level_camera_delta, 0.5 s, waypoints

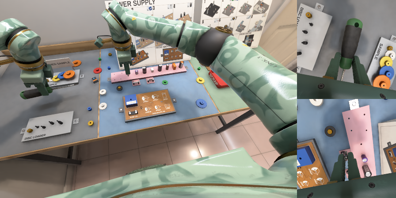R -96 376 392, -1 100 0, -20 -1 98, 8. L -417 373 281, -32 94 -11, -35 -1 94, 27. Base. Head -12 58. Camera 462, 0 85 53, 100 0 0

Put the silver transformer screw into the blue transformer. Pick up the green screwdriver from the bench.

R515500391499500500492 L500489501499500500490 B500500500
